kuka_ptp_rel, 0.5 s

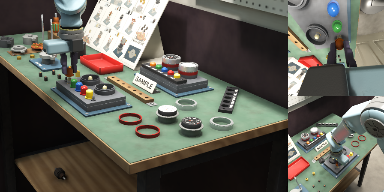R joints -30 27 -30 123 12 41 64, 467 44 73, 0 0 -100, -100 1 0, 18. Torso joints 502. Camera -80 -1146 496, 52 78 -36, 84 -55 3

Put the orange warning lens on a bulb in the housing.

PTP_REL {A1 1.47, A2 2.03, A3 1.71, A4 0.76, A5 2.94, A6 -3.15, A7 -0.99}
GRIP(14.8)
